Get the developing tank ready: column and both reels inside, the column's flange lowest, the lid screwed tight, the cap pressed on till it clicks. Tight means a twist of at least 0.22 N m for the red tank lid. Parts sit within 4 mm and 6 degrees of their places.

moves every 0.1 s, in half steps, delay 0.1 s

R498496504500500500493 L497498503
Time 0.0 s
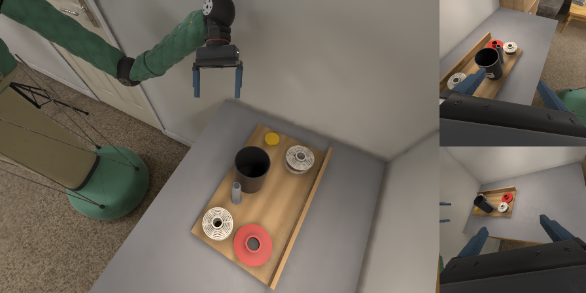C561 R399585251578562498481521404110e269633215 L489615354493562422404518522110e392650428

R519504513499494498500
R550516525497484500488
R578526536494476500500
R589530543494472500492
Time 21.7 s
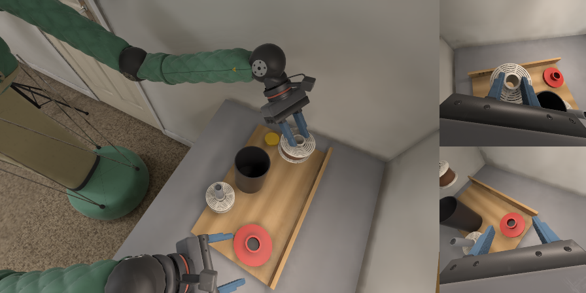C561 R499634255571568518525500403080e339634239 L543624323542567439417501444033e411626411

L408470460500506500500e475526482
L403494456500506500500e465536483
L402508455500506500500e460540484
L401516458498506501500e459540482
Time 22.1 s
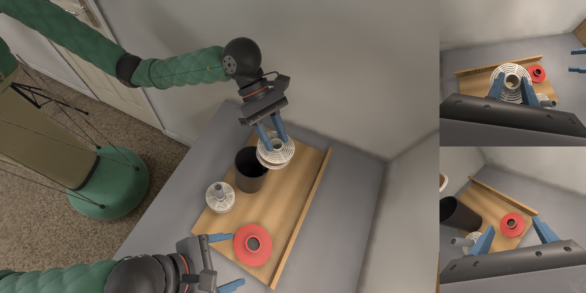C561 R499634255571568518525500403080e339634239 L525617314539567437415501448033e404634409

L403516456498506501500e456538482
L400514456500506500500e460534487
L404512458500506500500e480524514
L412512462498506501500e486518517
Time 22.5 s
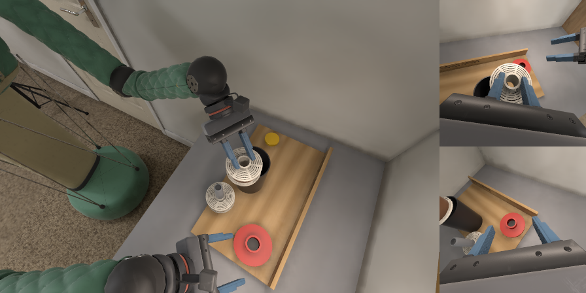C561 R499634255571568518525500403080e339634239 L504621304537567435413501451033e394644407

L427512470498506501500
L456510482
L483512496
L497510503
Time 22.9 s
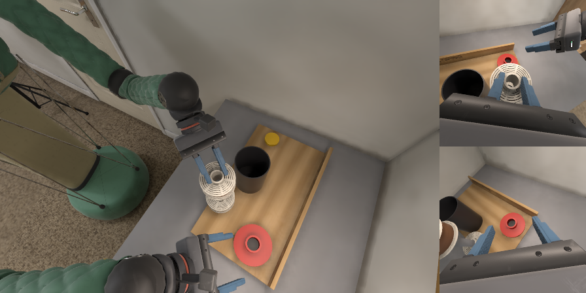C561 R499634255571568518525500403080e339634239 L489624297535566434411501454033e390648410

hold
L500498503
hold
hold
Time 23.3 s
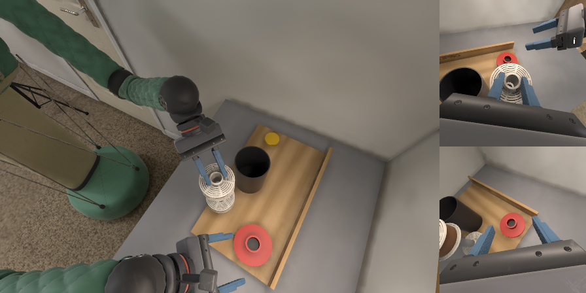C561 R499634255571568518525500403080e339634239 L489626297534567434411500454033e389649410

L497496503
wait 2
L498494504
L497494505
L497494505
hold
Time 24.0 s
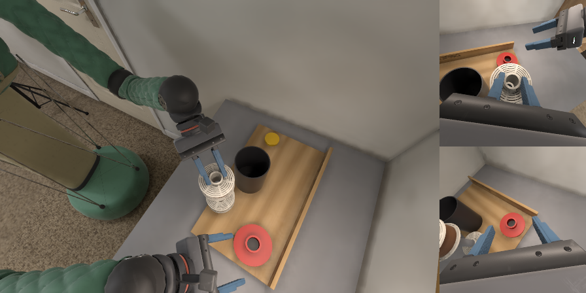C561 R499634255571568518525500403080e339634239 L489625298534566434411500454033e389649411

hold
L500504500
L500512500
L498518501
L500524503
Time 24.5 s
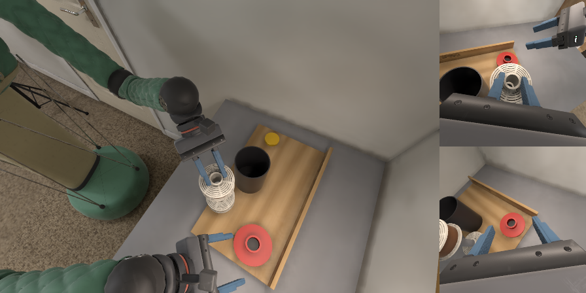C561 R499634255571568518525500403080e339634239 L489627297534567434411500454033e389650411

L500538503e489508496
L498552504e483512496
L497564503e482514500
L497564503e486512502
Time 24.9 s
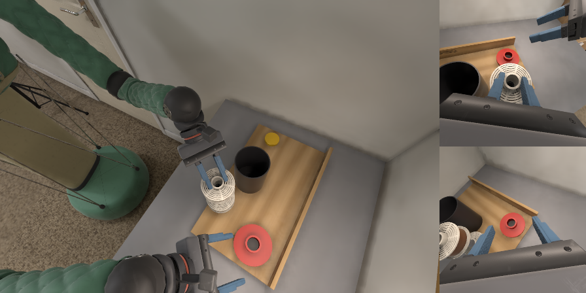C561 R499634255571568518525500403080e339634239 L489635297534567434411500454033e386652412

L497550503e490508501
L500534503e496502495
L500514503
hold
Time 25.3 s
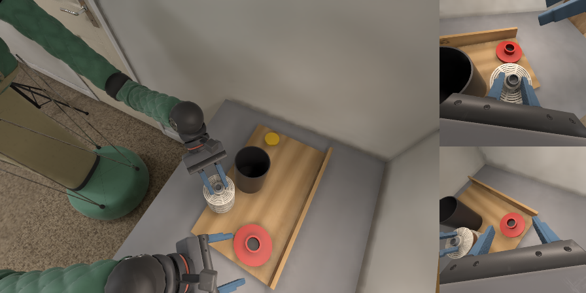C561 R499634255571568518525500403080e339634239 L489647297534567434411500454033e382655413

hold
L497498503500500500514
L497498503500500500511
hold
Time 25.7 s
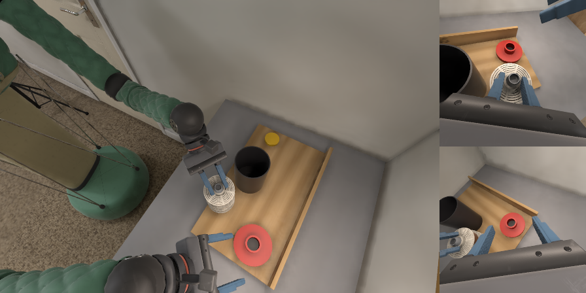C561 R499634255571568518525500403080e339634239 L489648297534566434411501454041e382656413

hold
L498490501
L500482500
L500480500
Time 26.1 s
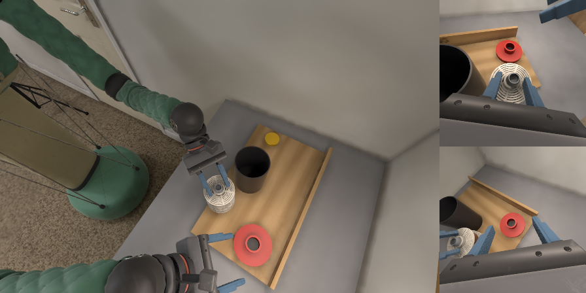C561 R499634255571568518525500403080e339634239 L489647297534566434411500454044e382656413

hold
hold
hold
L498496504500500500460
L498496504500500500460
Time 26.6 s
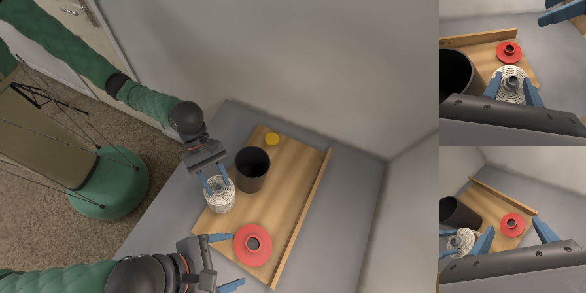C561 R499634255571568518525500403080e339634239 L489645297534567434411500454044e383655413

L498496501500500500460
L498496501500500500472
hold
hold
L500486503
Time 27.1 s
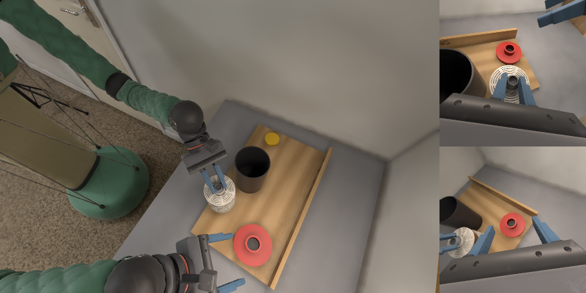C561 R499634255571568518525500403080e339634239 L489645297534567434411500454023e383655413

L498464501
L498434501
L497410503e532470478
L498396504e536466475
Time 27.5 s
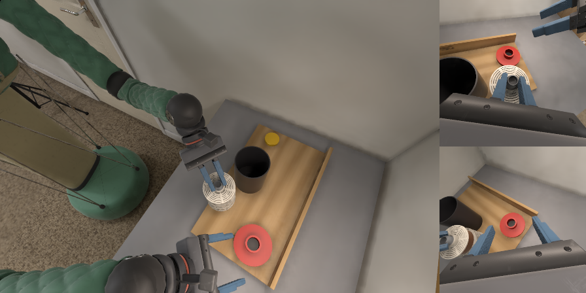C561 R499634255571568518525500403080e339634239 L489637297534567434411500454023e385653412

L498388501e541460474
L502390506e545454475
L509388511e547450478
L528408524e551450489
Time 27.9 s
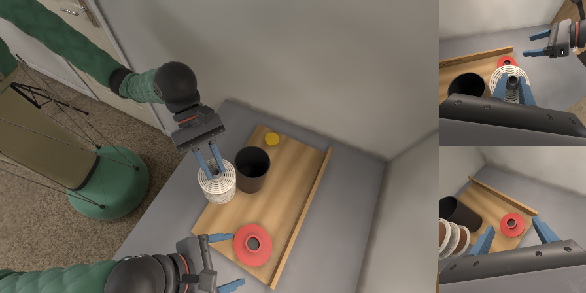C561 R499634255571568518525500403080e339634239 L490614298534567434411500454023e393646408

L551428538e551450501
L572456554e547454512
L580484563e538462520
L574500560e531470521
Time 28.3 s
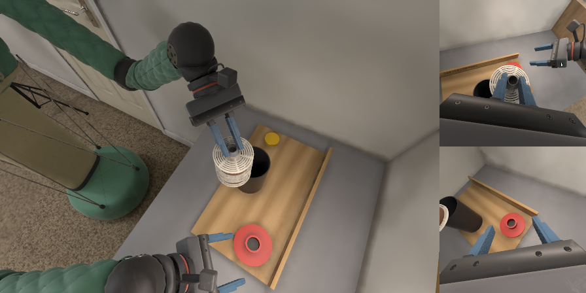C561 R499634255571568518525500403080e339634239 L502602306534567434411500454023e402637409

L565502552e528472518
L541504533e519482507
L517510517
L501516504
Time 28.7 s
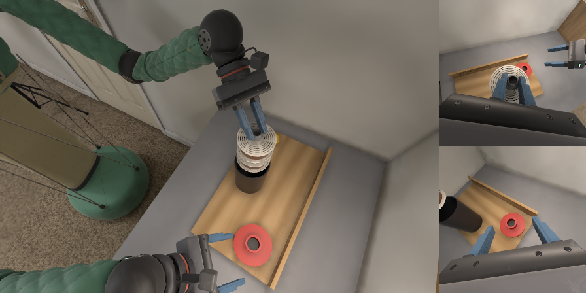C561 R499634255571568518525500403080e339634239 L514603315534567434411500454023e407632414

L497512503
L497504503
hold
hold
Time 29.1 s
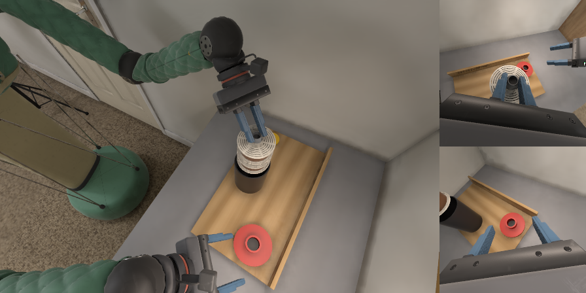C561 R499634255571568518525500403080e339634239 L514606315534567434411500454023e406634415

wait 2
L498498504
L498502504
L498504504498500501500
L500504503
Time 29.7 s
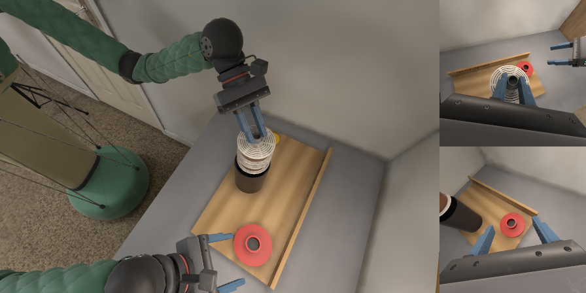C561 R499634255571568518525500403080e339634239 L514607315534567434411500454023e406634415

L500506503
L497506503500500500500
L497506503
L498504504
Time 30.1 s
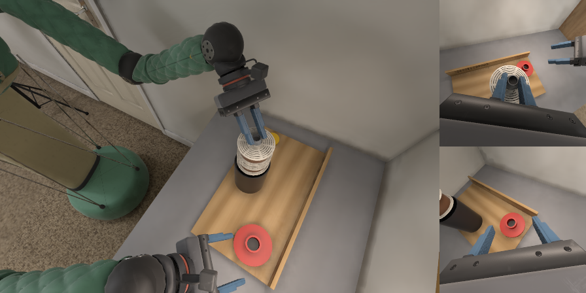C561 R499634255571568518525500403080e339634239 L514609315534567434411499454023e405635415

L498506504
L498506504
L497506503
L497506503
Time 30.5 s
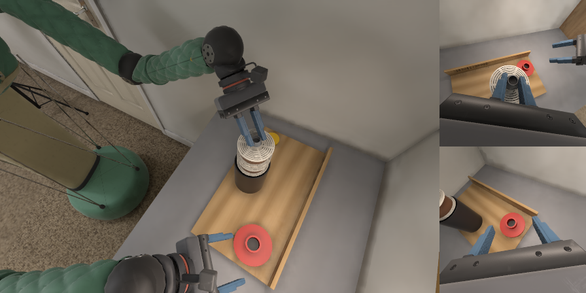C561 R499634255571568518525500403080e339634239 L514611315534567434411500454023e405635416

L497504503
hold
hold
L500518503e497500490
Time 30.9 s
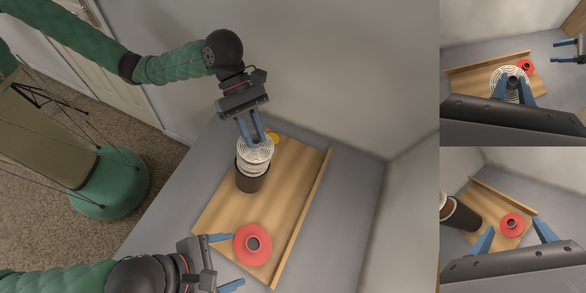C561 R499634255571568518525500403080e339634239 L514613315534567434411500454023e404636416

L500538503e489508491
L498552504e488512495
L498550504e489512496
L497552503
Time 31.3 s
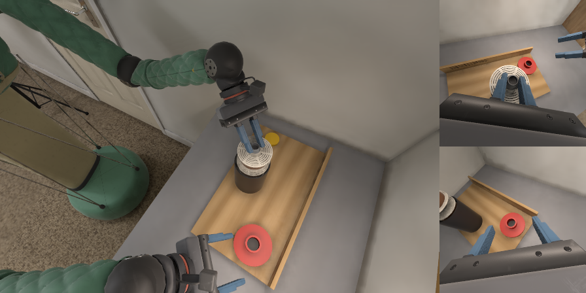C561 R499634255571568518525500403080e339634239 L514621315534567434411499454023e402639416

L497552503
L498552504
L498552504
L498550504e489508491
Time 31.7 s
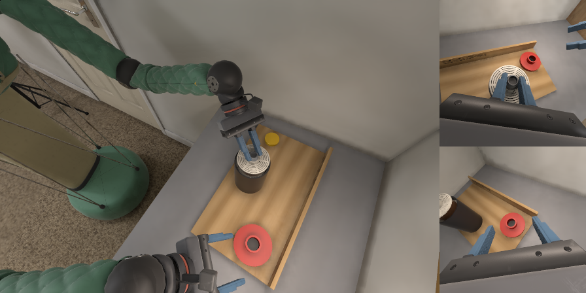C561 R499634255571568518525500403080e339634239 L514634315534567434411499454023e398643418

L497546503
L497536503
L500524503
L500508503
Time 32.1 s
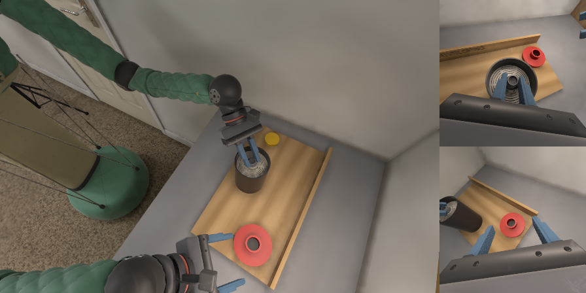C561 R499634255571568518525500403080e339634239 L514643315534567434411500454023e395646418

hold
hold
L498498501500500500515
hold
hold
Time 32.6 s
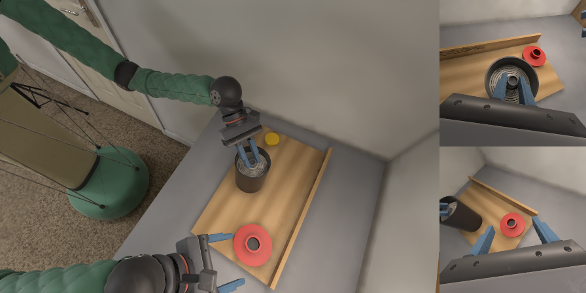C561 R499634255571568518525500403080e339634239 L514644315534567433411499454023e394646418

hold
hold
hold
R501498504496496501503 L495484507
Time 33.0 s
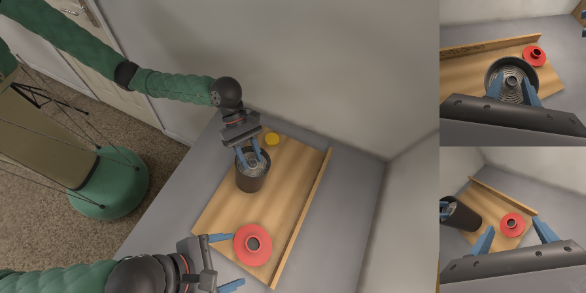C561 R499634255571568518525500403080e339634239 L514644315534567433411499454038e394646418

R505504509493488504500 L492468512
R509508511488480508497 L490454522499498498520
R513510512485474510500 L484448534497496497500e499502508
R513514515483470511495 L479462547489492493540
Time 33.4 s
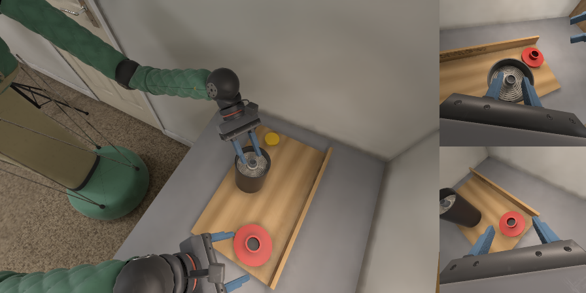C561 R501636256566572521535495406077e342631238 L513638318535566434412500453038e395646420

R513514515482468513500 L471486556482488489540
R513514515482468513500 L467522551477484485540
R513514515482468513500 L470548533476482484528
R513516512483470514496 L473570515476480484500e407560492
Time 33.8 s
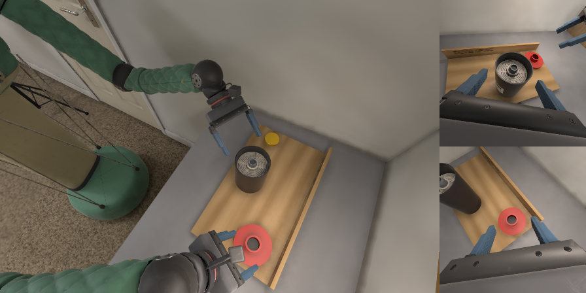C561 R504640259554580525556488418075e349624238 L507638328547554430416501445110e384656427

R512514511483470514500 L479576502479482484500e412550480
R513516512482470513500 L486576496482486489500
R513518512482468513500 L498564491489492493500
R510516512483470511497 L508540491495496497500
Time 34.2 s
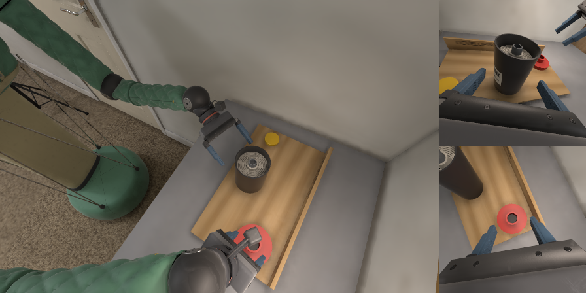C561 R507644261540588525574485435071e359616240 L504654328559539429423500436110e365667426

R509516511483470511507 L509522492
R508518509482470513500 L503512495
R506518508482470513500 L500504497
R506518508482468513500 L500502500
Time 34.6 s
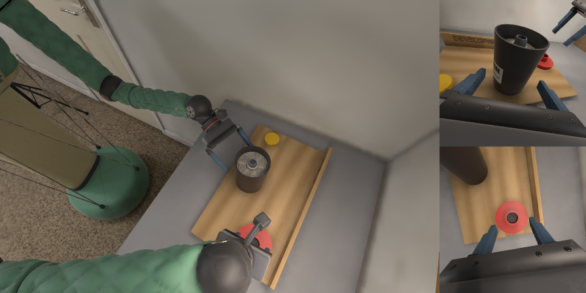C561 R510649263526594521588485456068e367609245 L505659326560538430424500435110e364668424

R505520506482470513500
R505520506482470513500 L498496501
R502522506482470513500
R503522503482468513500
